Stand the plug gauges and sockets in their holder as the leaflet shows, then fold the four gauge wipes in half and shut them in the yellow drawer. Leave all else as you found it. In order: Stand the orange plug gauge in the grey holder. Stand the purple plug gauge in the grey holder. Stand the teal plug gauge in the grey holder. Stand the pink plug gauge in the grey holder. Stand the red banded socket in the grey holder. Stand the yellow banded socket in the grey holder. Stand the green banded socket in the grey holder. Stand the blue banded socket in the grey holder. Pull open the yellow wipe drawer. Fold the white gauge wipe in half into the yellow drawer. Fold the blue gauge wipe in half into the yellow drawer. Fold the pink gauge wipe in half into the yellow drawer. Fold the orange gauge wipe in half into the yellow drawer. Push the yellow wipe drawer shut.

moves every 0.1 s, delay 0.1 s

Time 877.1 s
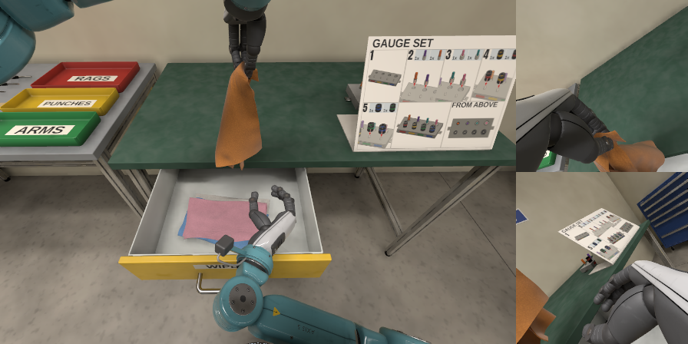C549 R504600321473515595596500527030t515524624i521569625m504569625e558611248 L495545350500600500538500408000t515455623i517442626m504447624e439510297 E500549

hold
hold
hold
hold
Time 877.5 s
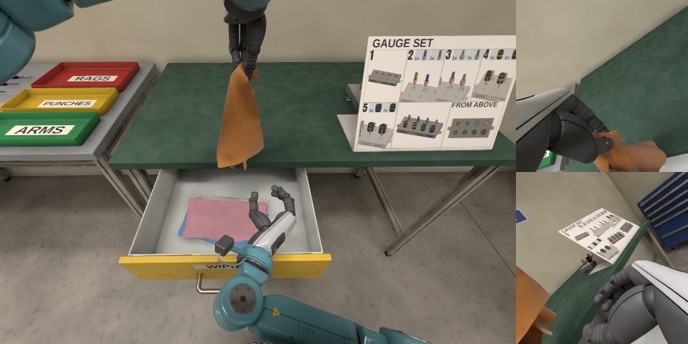C549 R504600321473515595596500527030t515524624i521569625m504569625e558611248 L495545350500600500538500408000t515455623i517442626m504447624e439510297 E500549

hold
hold
hold
hold
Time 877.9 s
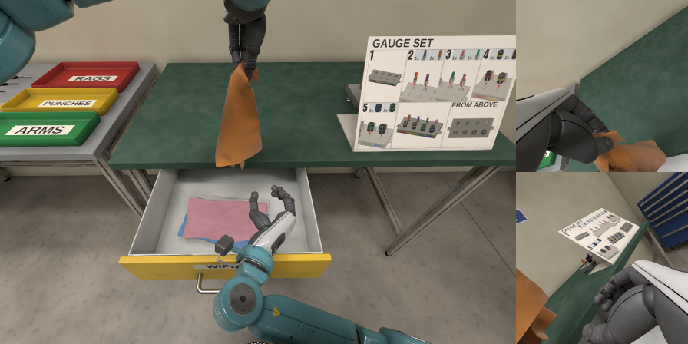C549 R504600321473515595596500527030t515524624i521569625m504569625e558611248 L495545350500600500538500407000t515455623i517442626m504447624e439510297 E500549

hold
hold
hold
hold
hold
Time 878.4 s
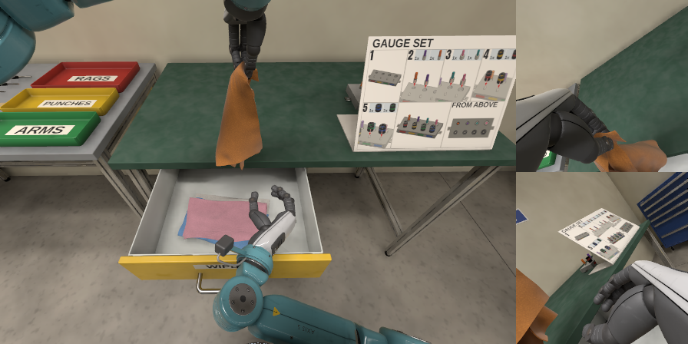C549 R504600321473515595596500527030t515524624i521569625m504569625e558611248 L495545350500600500538500407000t515455623i517442626m504447624e439510297 E500549

hold
hold
hold
hold
hold
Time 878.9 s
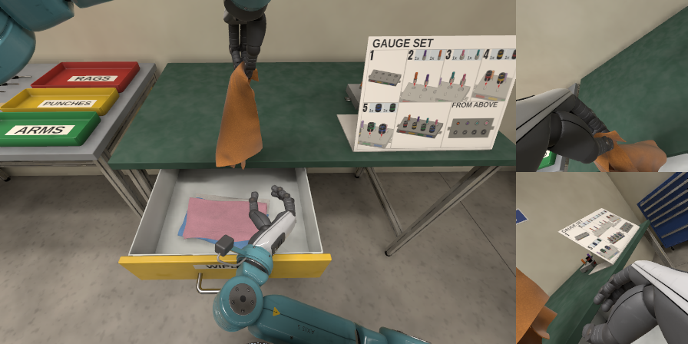C549 R504600321473515595596500527030t515524624i521569625m504569625e558611248 L495545350500600500538500407000t515455623i517442626m504447624e439510297 E500549

hold
hold
hold
hold
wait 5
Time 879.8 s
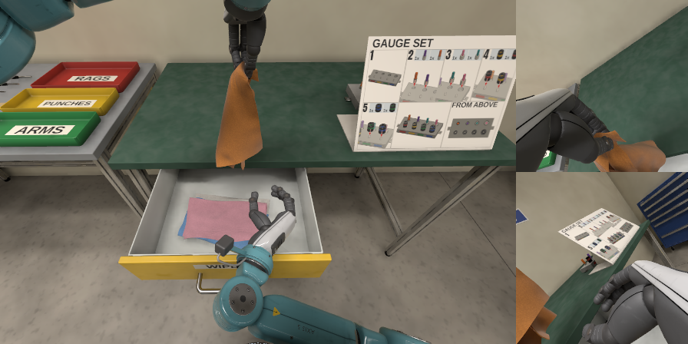C549 R504600321473515595596500527030t515524624i521569625m504569625e558611248 L495545350500600500538500407000t515455623i517442626m504447624e439510297 E500549

hold
hold
R490497508500502500500
R480494516500504500500e473493518
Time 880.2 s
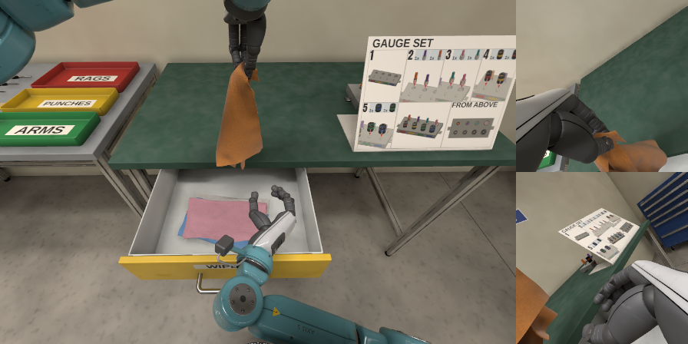C549 R504600321474515595596500527030t515524624i521569625m504569625e556610248 L495545350500600500538500407000t515455623i517442626m504447624e438510297 E500549

R474493519500505500500e470487529
R475493519500504500500e473483533
R483494518500503500500e481483529
R490496516499503500500e488485524
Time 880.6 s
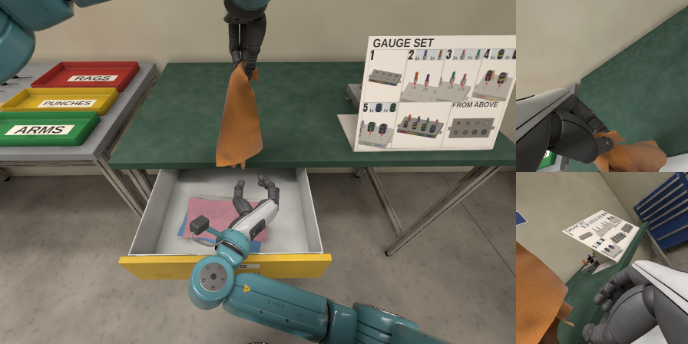C549 R494597329480515597598500520030t515524624i521569625m504569625e545604260 L495545350500600500538500408000t515455623i517442626m504447624e439510297 E500549

R494497516e492486521
R494497516500502500500e493487519 L500501500
R497498514e496489515
R498499511e498492511
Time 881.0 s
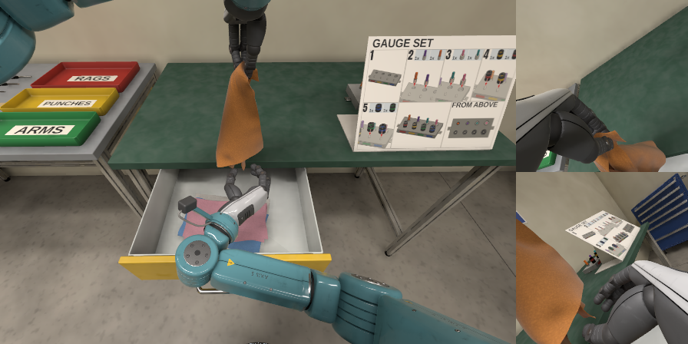C549 R492596335484514598599500517030t515524624i521569625m504569625e542599268 L495545350500600500538500407000t515455623i517442626m504447624e438510297 E500549

R499500510e500493510
R499500510e500494509
R499499510e499495507
R499499510
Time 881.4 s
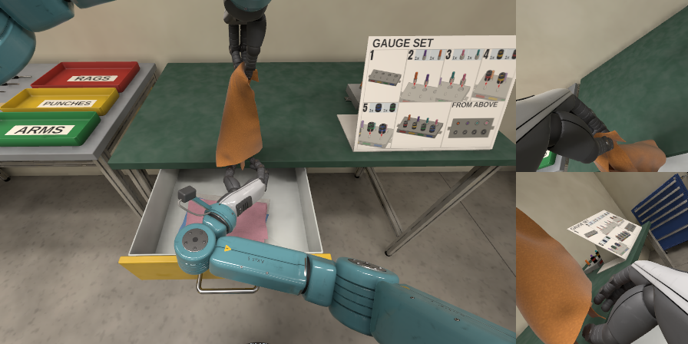C549 R491595340484515598599500517030t515524624i521569625m504569625e541596272 L495545350500600500538500407000t515455623i517442626m504447624e438510297 E500549

hold
R500500502
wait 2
Rt500504500i500496500m500495500
hold
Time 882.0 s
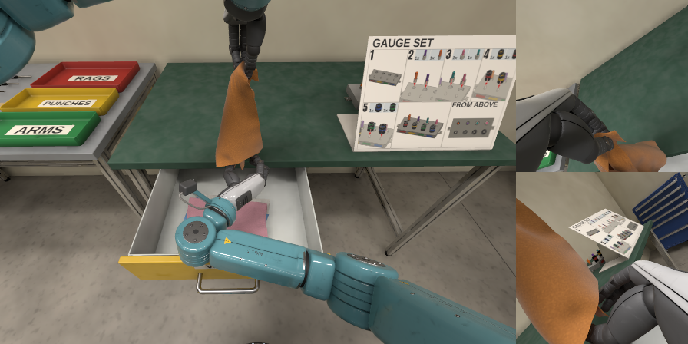C549 R491595342483515598599500517030t515524624i521569625m504569625e541596272 L495545350500600500538500408000t515455623i517442626m504447624e438510297 E500549

Ri500496500m500495500
Rt500503500i500496500m500495500
Rt500503500i500496500m500495500
Rt500503500i500495500m500495500
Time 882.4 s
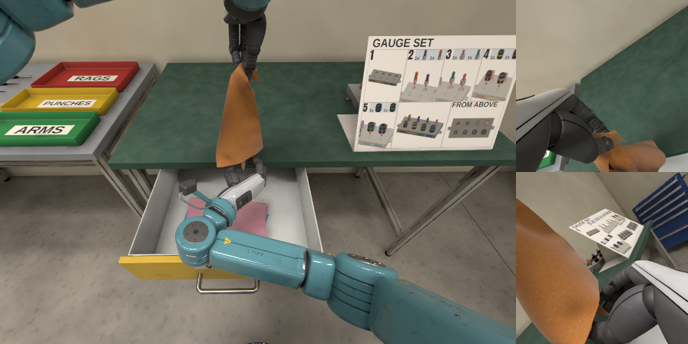C549 R491595342483515598599500517019t515529624i521564625m504562625e541596272 L495545350500600500538500407000t515455623i517442626m504447624e438510297 E500549

Rt500503500i500495500m500495500
Rt500503500i500495500m500495500
Rt500504500i500495500m500495500
Rt500504500i500495500m500495500
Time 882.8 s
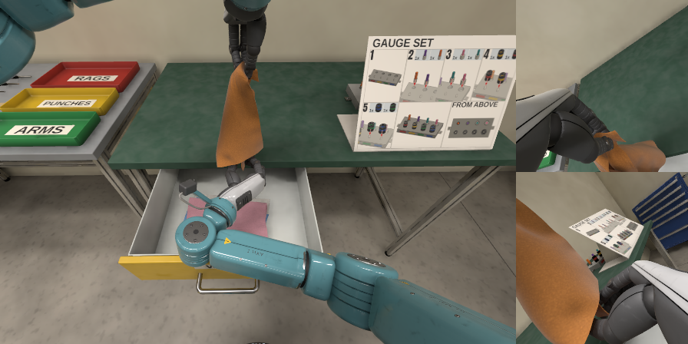C549 R491595342483515598599500517010t516532624i521558625m504556625e541596272 L495545350500600500538500407000t515455623i517442626m504447624e438510297 E500549

Rt500504500i500495500m500495500
Rt500504500i500495500m500497500
Rt499504500
Rt499504500i500494499m500496500
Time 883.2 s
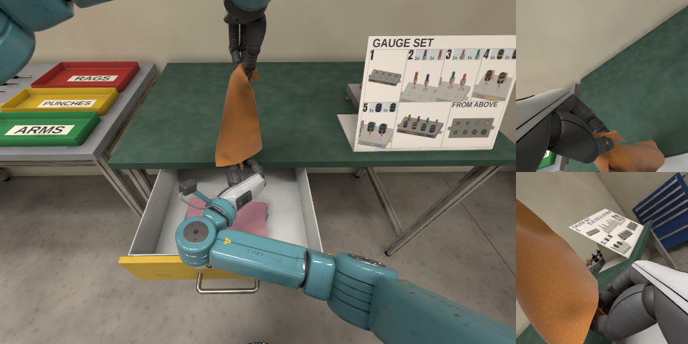C549 R491595342484515598599500517000t516536624i521552626m504551626e541596272 L495545350500600500538500407000t515455623i517442626m504447624e438510297 E500549

Rt500505500
Rt500506499
Rt501513496i498491497m500495497
Rt502524491i497484493m501491495
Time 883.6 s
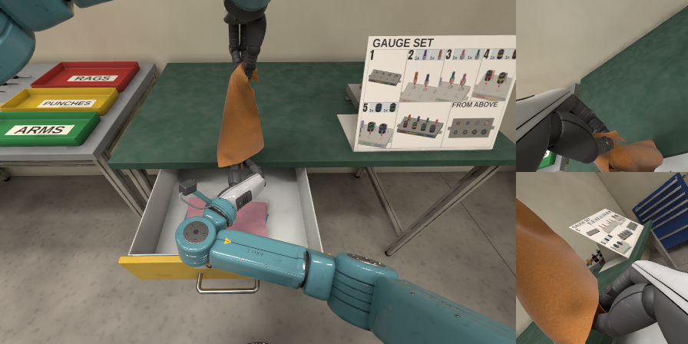C549 R491595342483515598599500517000t515536625i522551626m504549627e541596272 L495545350500600500538500407000t515455623i517442626m504447624e438510297 E500549

Rt504532485i497479489m501488493
Ri496479490
Rt504528487m500493496
hold
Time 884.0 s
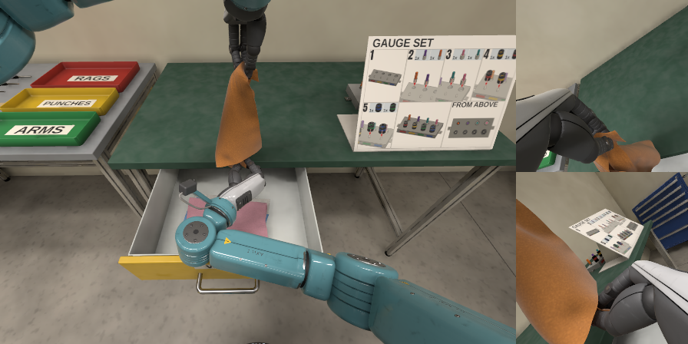C549 R491595342483515598599500517000t514541624i522549625m505544624e541596272 L495545350500600500538500407000t515455623i517442626m504447624e438510297 E500549

hold
hold
hold
hold
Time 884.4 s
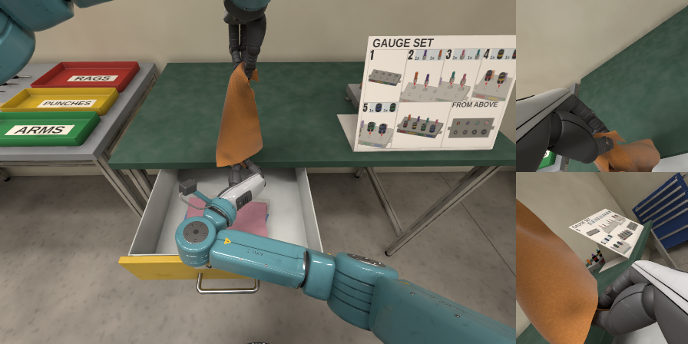C549 R491595342483515598599500517000t514541624i522549625m505544624e541596272 L495545350500600500538500408000t515455623i517442626m504447624e438510297 E500549

hold
hold
hold
hold
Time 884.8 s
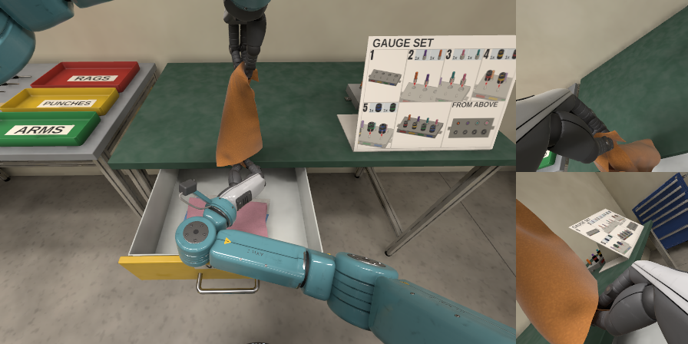C549 R491595342483515598599500517000t514541624i522549625m505544624e541596272 L495545350500600500538500407000t515455623i517442626m504447624e438510297 E500549

hold
hold
hold
R504499498497496496500 L494500498500506500500
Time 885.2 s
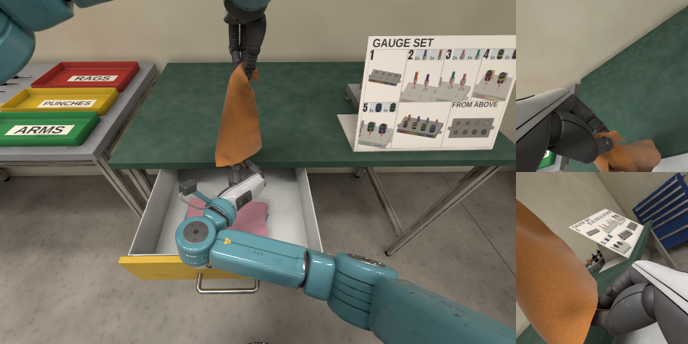C549 R491595342483515598599500517000t514541624i522549625m505544624e541596272 L495545350500600500538500407000t515455623i517442626m504447624e438510297 E500549

R507497497494492492500 L488500496501512500500
R509496496493490490500 L484500495501515500500
R509496496493490490500e524503501 L484500494501516499500
R509495497493491490500e521506496 L485501495500516499500
